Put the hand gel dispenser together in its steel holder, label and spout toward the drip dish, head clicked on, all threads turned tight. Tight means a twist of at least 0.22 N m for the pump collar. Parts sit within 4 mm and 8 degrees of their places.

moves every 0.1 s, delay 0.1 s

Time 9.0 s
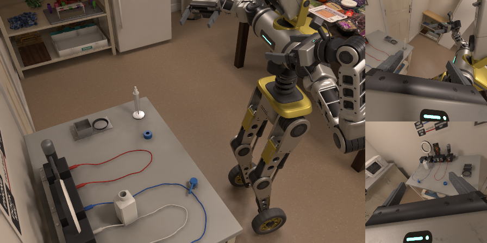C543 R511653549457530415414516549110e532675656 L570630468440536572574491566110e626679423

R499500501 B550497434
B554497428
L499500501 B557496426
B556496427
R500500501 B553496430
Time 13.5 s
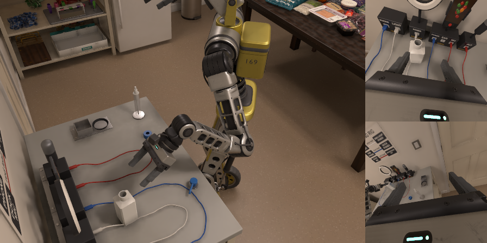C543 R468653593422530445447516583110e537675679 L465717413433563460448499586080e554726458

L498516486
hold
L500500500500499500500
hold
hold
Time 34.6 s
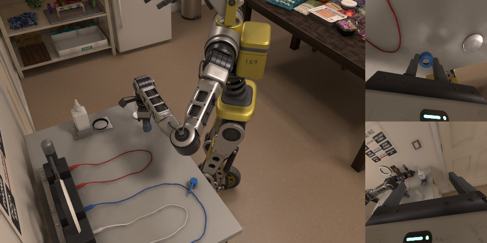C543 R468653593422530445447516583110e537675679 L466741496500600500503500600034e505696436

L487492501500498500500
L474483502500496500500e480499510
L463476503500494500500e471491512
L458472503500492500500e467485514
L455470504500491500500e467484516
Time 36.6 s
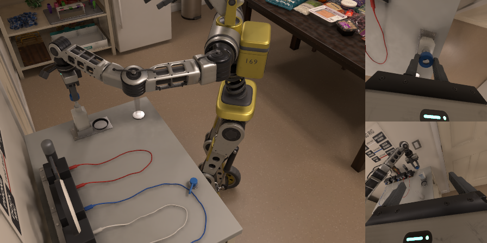C543 R468653593422530445447516583110e537675679 L397707504500600500453500588034e462668476

L500509500
L500518500
L500521499
L500518499
L501514500
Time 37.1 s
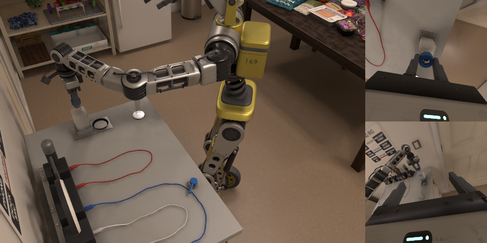C543 R468653593422530445447516583110e537675679 L397714503500600500453500588034e462671475

L501511500
L500509500
L500508500
L500505500
L500502500500504500500
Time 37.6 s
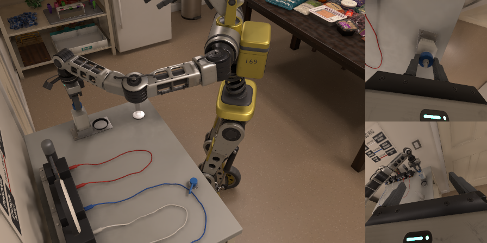C543 R468653593422530445447516583110e537675679 L397719503500600500453500588034e463673475

L500502500500523500500
L500502500500544500500
L500502500500555500500
L500502500500557500500
L500502500500557500500
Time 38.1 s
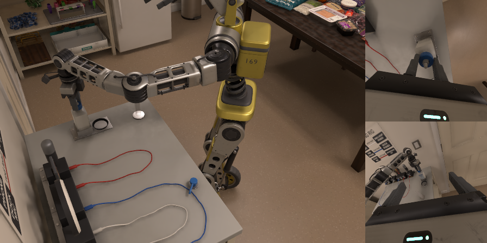C543 R468653593422530445447516583110e537675679 L397719504500600500515500599034e463673474

L500502500500557500500
L500502500500557500500
L500502500500557500500
L500502500500557500500
L500502500500557500500
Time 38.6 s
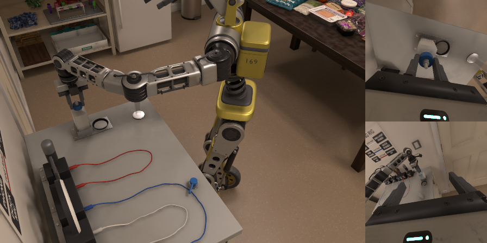C543 R468653593422530445447516583110e537675679 L397719504500600500593500537034e463672474

L500502500500557500500
L500502500500557501500
L500502500500557501500
L500502499500557500500
L500501499500557500500
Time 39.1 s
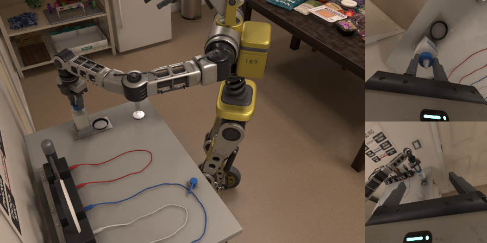C543 R468653593422530445447516583110e537675679 L397720504500600500579500438034e463671474

L500501499500557500500
L500501499500557500500
L499501499500553500500
L499501499500534500500
L500501500
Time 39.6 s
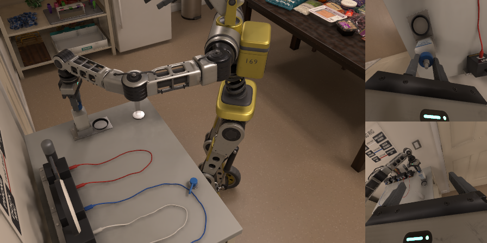C543 R468653593422530445447516583110e537675679 L397720504500600500491500400034e463670473

L500501500
L500501500500500500500
hold
L500501500500500500510
hold
hold
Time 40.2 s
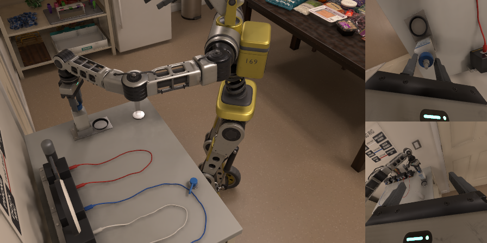C543 R468653593422530445447516583110e537675679 L398720504500600500487500401044e463670473

hold
L500499500500496500500
L499500500500477500500
L499500500500456500500
L500500500500446500500
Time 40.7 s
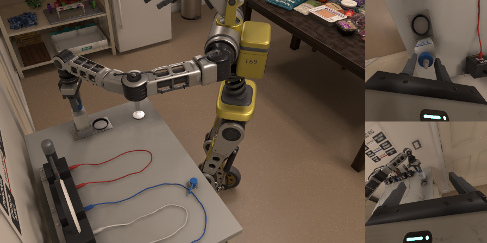C543 R468653593422530445447516583110e537675679 L397720503500600500510500400044e463670473

L501500500500444500500
L500500500500444500500
L500500500500444500500
L500500500500444500500
L500500500500444500500
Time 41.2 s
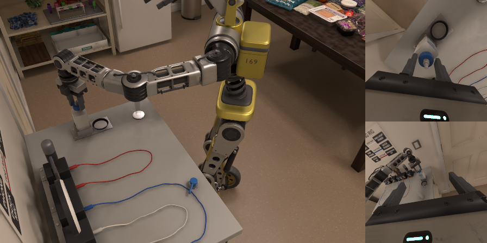C543 R468653593422530445447516583110e537675679 L397720504500600500591500458044e463671474

L500500500500444500500
L500500500500444500500
L500500500500444501500
L500500500500444501500
L500500500500444500500
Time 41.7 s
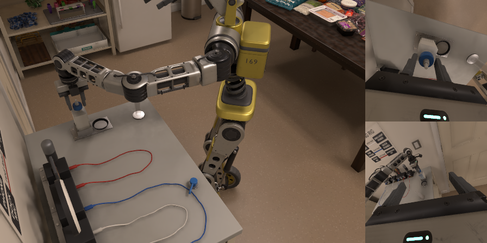C543 R468653593422530445447516583110e537675679 L397720503500600500582500557044e463672474

L500500500500443500500
L500500500500443500500
L500500500500444500500
L500500500500444500500
L500501501500444500500
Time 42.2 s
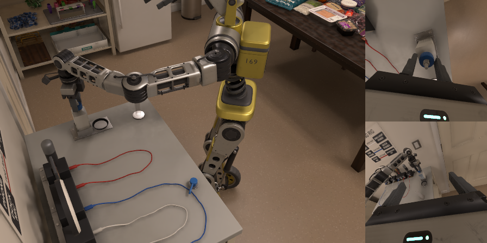C543 R468653593422530445447516583110e537675679 L397720503500600500492500600044e463673474

L500501500500444500500
L500500500500444500500
L500499500500444500500
L500500501500448500500
L500500500500467500500
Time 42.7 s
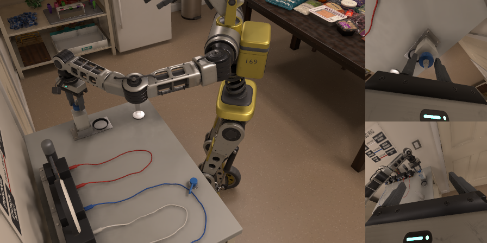C543 R468653593422530445447516583110e537675679 L397720503500600500410500544044e463674474

L500500500500488500500
hold
L500500500500500500460
L500500500500500500460
L500500500500500500460
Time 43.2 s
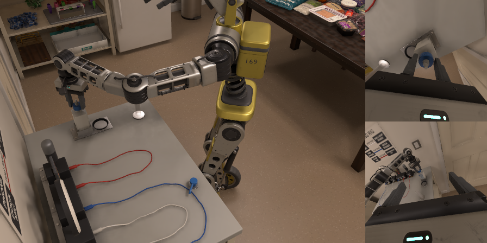C543 R468653593422530445447516583110e537675679 L397720504500600500403500525035e463674474

L500500500500500500490
L500500500500504500490
L500500500500524500490
L500500500500544500500
L500500500500554500500
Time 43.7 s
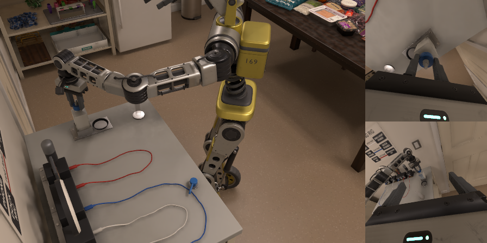C543 R468653593422530445447516583110e537675679 L397720504500600500412500547035e463674474

L500500500500556500500
L500500500500556500500
L500501500500556500500
L500501500500556500500
L500501500500556500500
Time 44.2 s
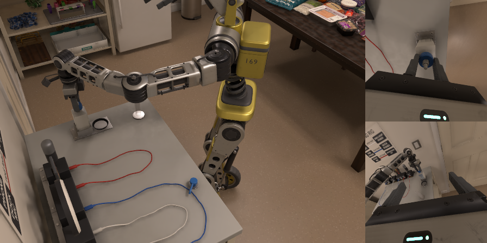C543 R468653593422530445447516583110e537675679 L397720504500600500495500600035e463673474

L500501499500557500500
L500501499500557500500
L500501499500556500500
L500501500500556500500
L500501500500556500500
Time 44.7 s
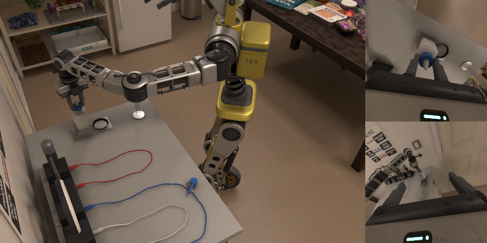C543 R468653593422530445447516583110e537675679 L397720504500600500584500554035e463672474

L500501499500556500500
L500501499500556500500
L500501499500556500500
L500501500500556500500
L500501500500556500500
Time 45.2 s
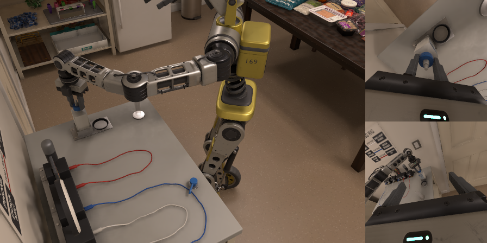C543 R468653593422530445447516583110e537675679 L397720504500600500589500455035e463671474

L500501500500557500500
L500501499500557500500
L499501499500556500500
L499501500500552500500
L500501500500533500500
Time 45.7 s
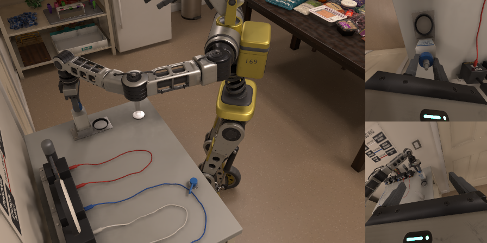C543 R468653593422530445447516583110e537675679 L397721504500600500507500400035e463671473

L500501500500513500500
hold
hold
L500501500500499500510
L500501500500499500509
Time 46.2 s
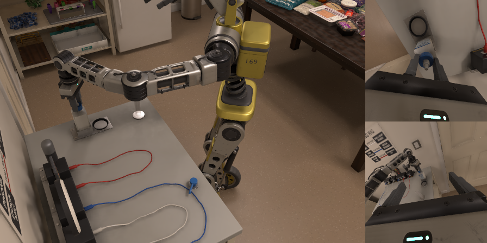C543 R468653593422530445447516583110e537675679 L397721504500600500486500401035e463670473

L499500500500500500500
hold
L500499501500496500500
L500500500500478500500
L500500500500458500500
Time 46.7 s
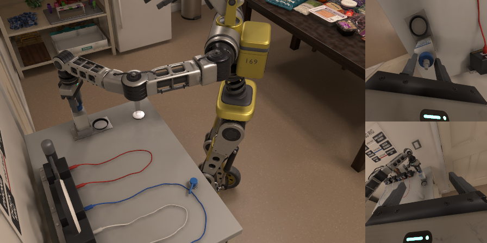C543 R468653593422530445447516583110e537675679 L397721504500600500493500400044e463670474

L500500500500448500500
L500500500500446500500
L500500500500446500500
L500500500500446500500
L500500500500446500500
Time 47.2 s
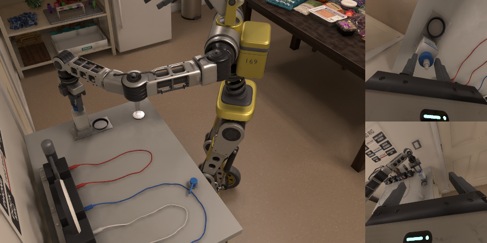C543 R468653593422530445447516583110e537675679 L397721504500600500578500437044e463671474

L500500500500446500500
L501500500500446500500
L501501500500446500500
L500501500500446500500
L500500500500446500500
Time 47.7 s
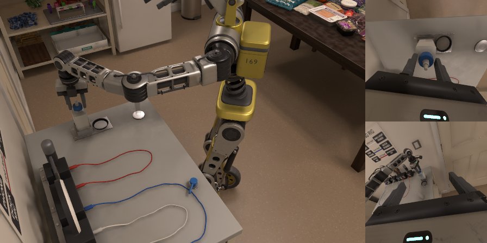C543 R468653593422530445447516583110e537675679 L397721504500600500595500532044e463672473

L500499500500446500500
L500500500500446500500
L500500500500446500500
L500500500500446500500
L500500500500446500500e500505501
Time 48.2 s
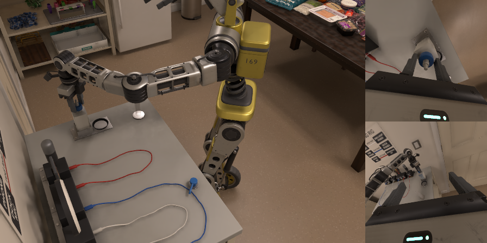C543 R468653593422530445447516583110e537675679 L397721504500600500524500597044e463672474

L500500500500445500500
L500500500500446500500
L500500500500446500500
L500500500500446500500
L500500500500446500500
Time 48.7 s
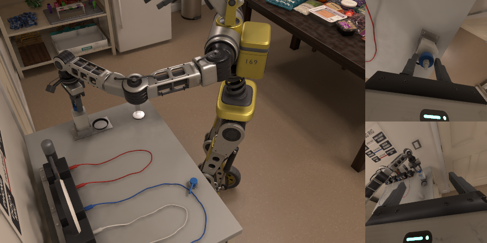C543 R468653593422530445447516583110e537675679 L397721503500600500431500572044e463674474

L500500500500446500500
L500500500500450500500
L500500500500468500500
L500501500500488499500
hold
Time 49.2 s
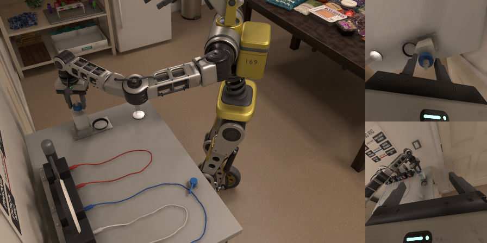C543 R468653593422530445447516583110e537675679 L397721503500600500400500502044e463675474

hold
L500499500500500500493
hold
L500500500500500500493
hold
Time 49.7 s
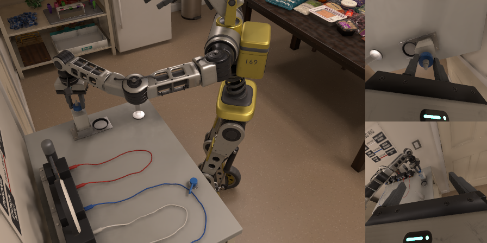C543 R468653593422530445447516583110e537675679 L397721503500600500400500502035e463675475

L500501500500504500500
L500501500500522500500
L500501500500542500493
L500501500500552500504
L500501500500553500500
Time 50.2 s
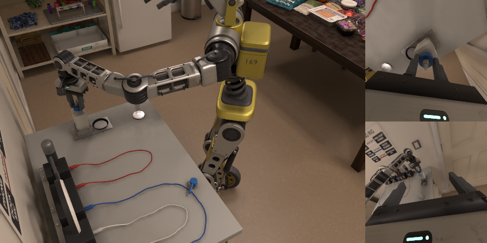C543 R468653593422530445447516583110e537675679 L397721503500600500409500542034e463675475

L500501500500553500500
L500501500500554500500
L500501500500554500500
L500501500500553500500
L501501500500553500500
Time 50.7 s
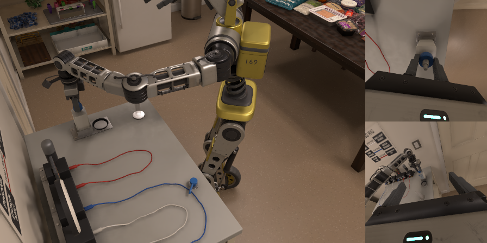C543 R468653593422530445447516583110e537675679 L397721504500600500485500599034e463674474

L501501500500554500500
L500501500500554499500
L500501499500553499500
L500501499500553500500
L500500499500554500500
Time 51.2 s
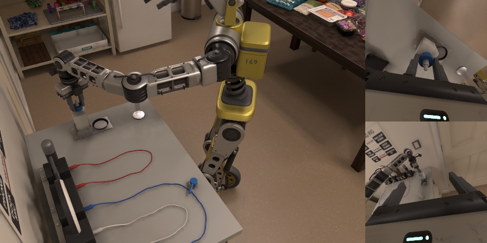C543 R468653593422530445447516583110e537675679 L397721504500600500575500566034e463673474

L500501500500554499500
L500501500500553499500
L500501499500553500500
L501500499500553500500
L500500499499554500500
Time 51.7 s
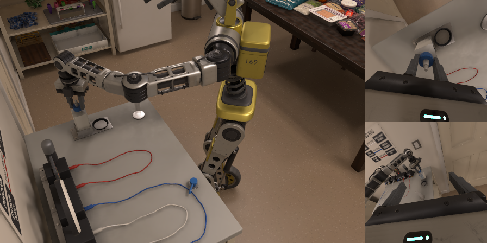C543 R468653593422530445447516583110e537675679 L397721504500600500596500474034e463672474

L500500500499554500500
L500500500499553500500
L500500499500552500500
L500500499500543500500
L500500500499532500500
